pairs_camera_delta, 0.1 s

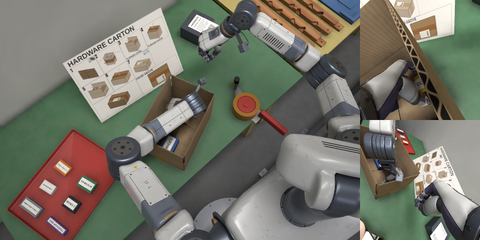R 106 -227 1163, 4 37 93, -99 12 0, 0, tips 15 41 123, 21 51 126, 4 50 125, -13 51 122, -28 53 110. L 19 -30 1303, 30 35 89, 85 32 -41, 79, tips 15 1 125, 24 -94 126, 6 -93 125, -10 -40 63, -22 -40 57. Base. Camera 2030, 0 -38 -93

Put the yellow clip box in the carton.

R: position x=-1 y=-1 z=+0 thumb thumb_x=+0 thumb_y=+3 thumb_z=+0 index index_x=+0 index_y=-3 index_z=-1 middle middle_x=+0 middle_y=+0 middle_z=+0 ring ring_x=+0 ring_y=+1 ring_z=+0 little little_x=+0 little_y=+0 little_z=+0 | L: position x=-1 y=-2 z=-6 rotation rx=-0.1 ry=+0.1 rz=-0.1 grip=+3 thumb thumb_x=+0 thumb_y=+0 thumb_z=+0 index index_x=+0 index_y=+0 index_z=+0 middle middle_x=+0 middle_y=-7 middle_z=+0 ring ring_x=+0 ring_y=+0 ring_z=+1 little little_x=+0 little_y=+0 little_z=+1 | base forward=+0 left=+0 turn_left=+0.0
